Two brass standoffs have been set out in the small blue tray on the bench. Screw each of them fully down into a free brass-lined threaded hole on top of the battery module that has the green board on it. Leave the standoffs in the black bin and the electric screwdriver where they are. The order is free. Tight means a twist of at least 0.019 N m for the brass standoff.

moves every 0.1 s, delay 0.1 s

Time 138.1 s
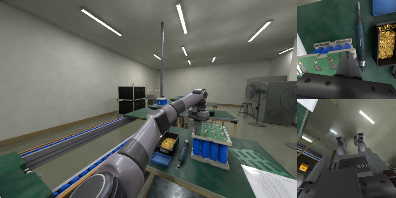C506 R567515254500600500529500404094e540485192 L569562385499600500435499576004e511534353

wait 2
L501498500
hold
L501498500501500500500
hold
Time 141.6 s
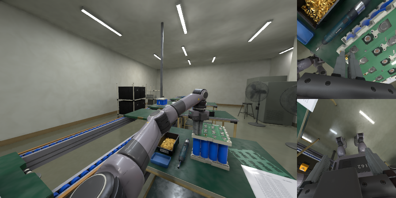C506 R567516254500600500529500404094e540485192 L569562385499600501597501524012e512535353

L500499500501445499500
L500500500500446499500
L500501500500458500500
L500501500500479500500
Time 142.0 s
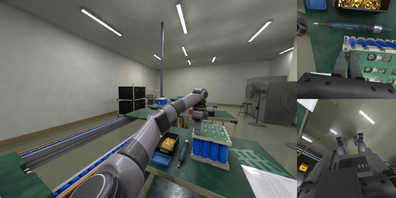C506 R567516254500600500529500404094e540485192 L569561385499600501558500581012e511535353

hold
hold
hold
hold
hold
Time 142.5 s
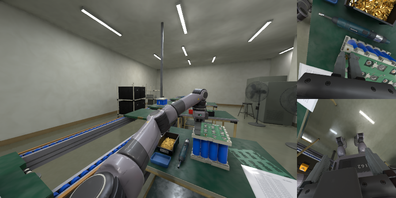C506 R567516254500600500529500404094e540485192 L569562385499600501533500594012e511535353

hold
hold
L500500500500500500488
hold
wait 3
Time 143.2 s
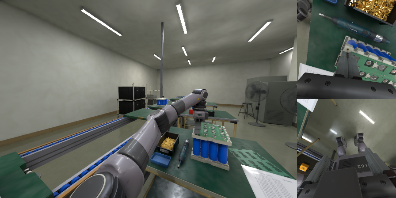C506 R567516254500600500529500404094e540485192 L569562385499600501533500594004e511535353

hold
L500500500500512500500
L500500500500533500500
L500500500500548500500
L500500500499554501500
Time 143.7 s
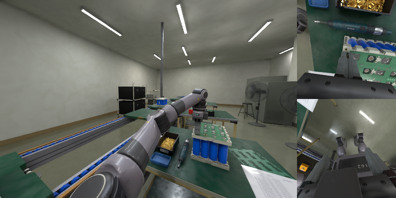C506 R567516254500600500529500404094e540485192 L569562385499600501561500579004e511535353

L500500500499554501500
L500500500499554500500
L500500500499555500500
L500500500499554500500
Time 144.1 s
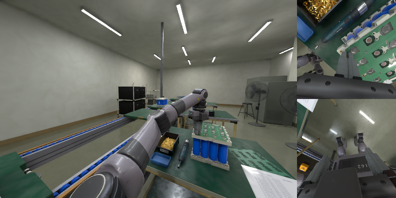C506 R567516254500600500529500404094e541485192 L569562385499600500599501511004e512535353

L500500500500554500500
L500500500500554500500
L500500500499554500500
L500500500499554500500
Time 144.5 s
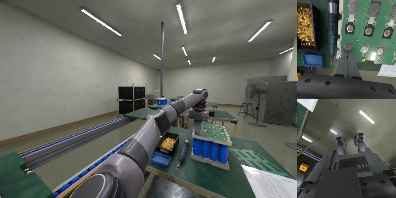C506 R567516254500600500529500404094e541485192 L569562385499600501583502444004e511535353

L500500500499554500500
L500500500499554501500
L500500500499554501500
L500500500499554500500
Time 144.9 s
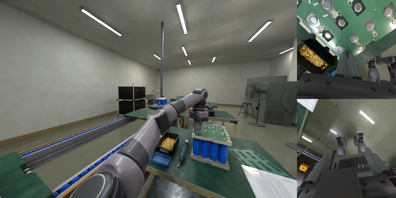C506 R567516254500600500529500404094e541485192 L569562385499600501517501402004e512534353

L500500500499555500500
L500500500500555500500
L500500500500554500500
L500500500499554500500
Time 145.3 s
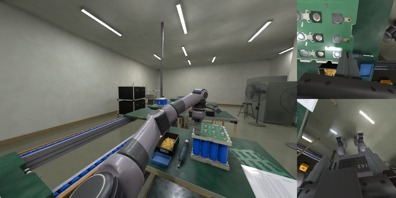C506 R567516254500600500529500404094e540485192 L569562385499600501433500426004e511534353

L500500500499554501500
L500500500499554501500
L500500500499554500500
L500500500499554500500
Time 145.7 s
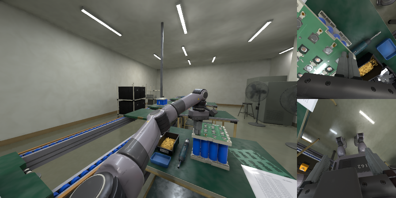C506 R567516254500600500529500404094e540485192 L569562385499600500400499497004e511534353

L500500500500554500500
L500500500500555500500
L500500500500543500500
L500500500500521501500
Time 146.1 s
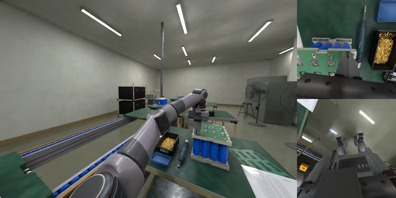C506 R567516254500600500529500404094e541485192 L569562385499600501427499569004e511534353

hold
L500500500500500500500
hold
L500500500500500500510
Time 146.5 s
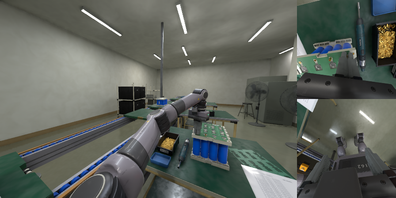C506 R567516254500600500529500404094e540485192 L569562385499600501435499576004e511534353

L500500500500500500508
hold
hold
hold
hold
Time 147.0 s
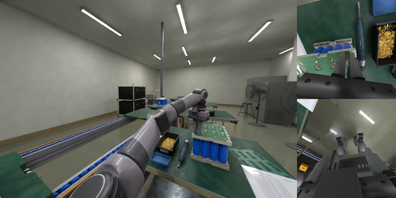C506 R567516254500600500529500404094e541485192 L569562385499600501435499576012e511534353

L500500500500488500500
L500500500500466500500
L500500500501451500500
L500500500501447500500
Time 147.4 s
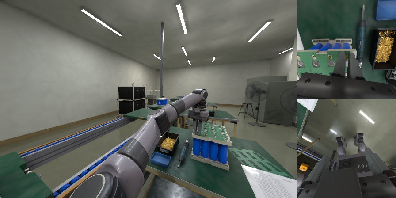C506 R567516254500600500529500404094e541485192 L569562385499600500419499559012e511534353

L500500500501446500500
L500500500501446500500
L500500500501446499500e497497501
L500500500501446499500
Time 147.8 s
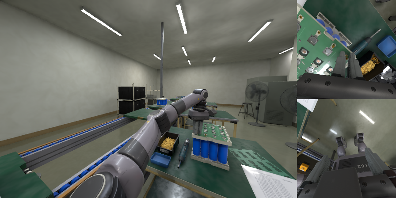C506 R567516254500600500529500404094e540485192 L569562385499600501401499483012e512534353

L500500500500446499500
L500500500500446500500
L500500500501446500500
L500500500501446500500
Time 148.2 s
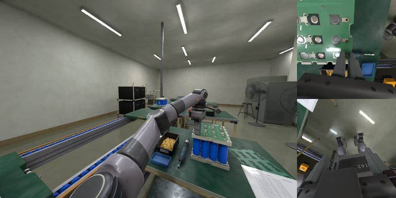C506 R567516254500600500529500404094e540485192 L569562385499600500444500417012e511534353

L500500500501446500500
L500500500501446500500
L500500500501446499500
L500500500501446499500
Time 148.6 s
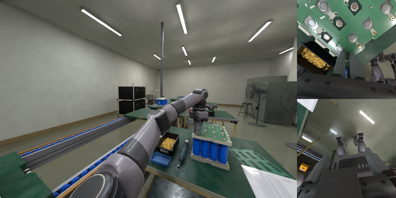C506 R567516254500600500529500404094e540485192 L569562385499600501520501402012e512534353

L500500500500446500500
L500500500500446500500
L500500500501446500500
L500500500501445500500
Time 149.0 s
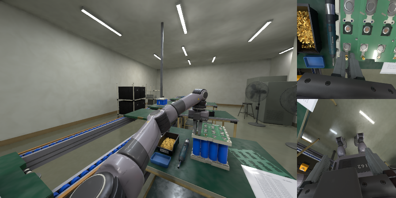C506 R567516254500600500529500404094e540485192 L569562385499600500585501447012e512535353

L500500500501445500500
L500500500501446500500
L500500500501446500500
L500500500501446500500
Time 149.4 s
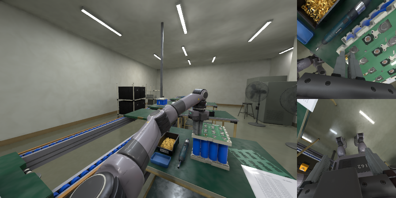C506 R567516254500600500529500404094e540485192 L569562385499600501597501525012e512535353

L500500500500446499500
L500500499500446499500
L500500500501458500500
L500500500500479501500
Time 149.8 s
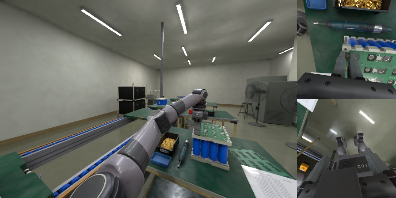C506 R567516254500600500529500404094e541485192 L569562385499600500549500587012e512536353

L500501500500494500500
hold
hold
hold
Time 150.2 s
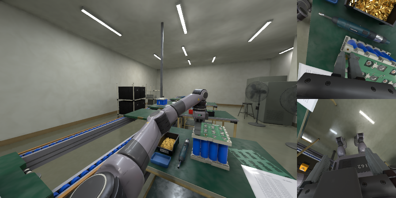C506 R567516254500600500529500404094e540485192 L569562385499600501532500595012e512536353

L500500500500500500488
hold
hold
hold
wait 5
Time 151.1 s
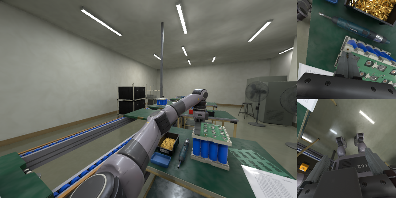C506 R567516254500600500529500404094e540485192 L569562385499600501532499595004e512536353

hold
L500500500500512500500
L500500500499534500500
L500500500499549500500
L500500500500553501500
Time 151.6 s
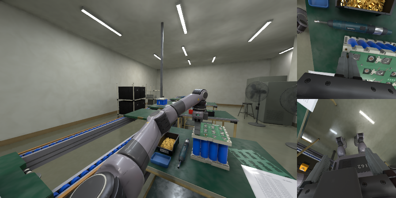C506 R567516254500600500529500404094e540485192 L569562385499600500561500579004e512536353

L500500500500554500500
L500500500499554500500
L500499500499555500500
L500499500500555500500
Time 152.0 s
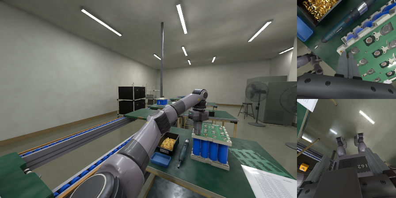C506 R567516254500600500529500404094e541485192 L569562385499600500599501511004e512535353

L500499500500554500500
L500499500499554500500
L500499500499554501500
L500499500500555500500
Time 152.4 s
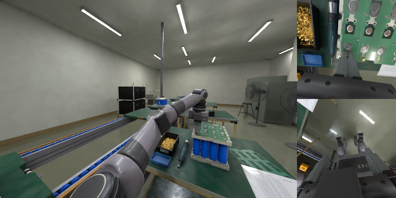C506 R567516254500600500529500404094e540485192 L569562385499600500577501436004e511535353

L500499500500555500500
L500499500499554500500
L501499500499554500500
L501499500499554500500
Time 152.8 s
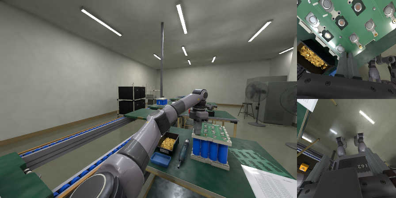C506 R567516254500600500529500404094e540485192 L569562385499600500507501400004e511535353

L501499500500554500500
L501499500500555500500
L500499500499555500500
L500499500499554500500
